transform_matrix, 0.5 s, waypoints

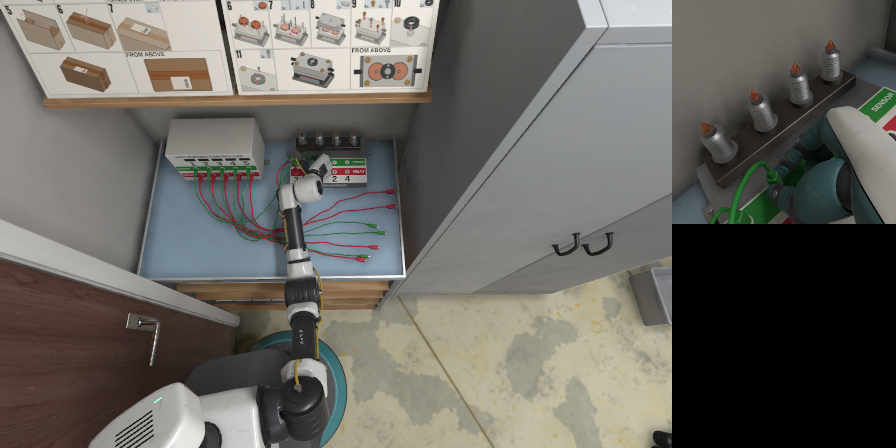R 759 -299 972, 64 36 -68, 42 -90 -8, 0, tips 14 37 124, 16 57 126, 7 45 63, -10 43 56, -22 41 51. Base. Camera 99 -282 2094, 34 -5 -94, -19 -98 -1
matrix: 0.645 0.419 0.638 0.759 0.234 -0.904 0.357 -0.299 0.727 -0.081 -0.682 0.972; gripper: 0.000; thumb: 0.014 0.037 0.124; index: 0.016 0.057 0.126; middle: 0.007 0.045 0.063; ring: -0.010 0.043 0.056; little: -0.022 0.041 0.051
base: 0.000 0.000 0.000

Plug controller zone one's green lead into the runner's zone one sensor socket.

matrix: 0.645 0.420 0.639 0.758 0.234 -0.904 0.357 -0.298 0.727 -0.081 -0.681 0.964; thumb: 0.021 0.070 0.107; index: 0.023 0.023 0.107; middle: 0.007 0.044 0.063; little: -0.021 0.041 0.052
